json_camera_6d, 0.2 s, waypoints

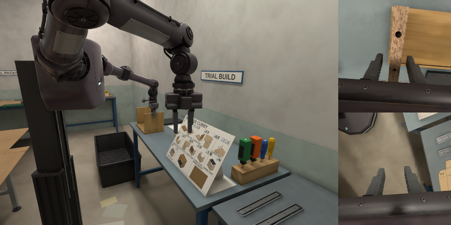R 45 55 569, 0 97 24, 99 -4 15, 36. L -139 30 1528, 0 97 24, -42 -22 88, 44. Base. Camera 556, 0 -97 -24
{"right": {"position": [0.045, 0.055, 0.569], "rotation": [-0.155, -0.239, 0.959, 0.988, -0.039, 0.150], "gripper": 0.036}, "left": {"position": [-0.139, 0.030, 1.528], "rotation": [-0.908, 0.107, -0.405, -0.419, -0.220, 0.881], "gripper": 0.044}, "base": [0.000, 0.000, 0.000]}

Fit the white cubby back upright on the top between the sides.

{"right": {"position": [0.044, 0.055, 0.569], "rotation": [-0.154, -0.239, 0.959, 0.988, -0.038, 0.150], "gripper": 0.036}, "left": {"position": [-0.140, -0.001, 1.520], "rotation": [-0.908, 0.107, -0.405, -0.419, -0.219, 0.881], "gripper": 0.044}, "base": [0.000, 0.000, 0.000]}
